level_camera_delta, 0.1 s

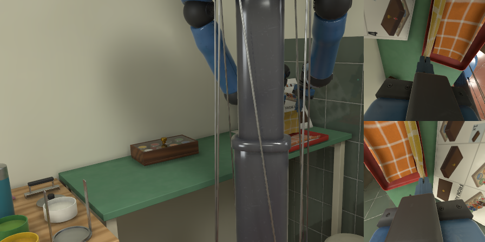R 571 393 1844, -17 95 25, -54 -30 79, 2. L 400 392 1730, -17 95 25, 54 30 -79, 2. Base. Camera 537, -1 22 97, 100 6 0

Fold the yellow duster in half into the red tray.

R506510493502500501499 L506510492502500501498 B500500500
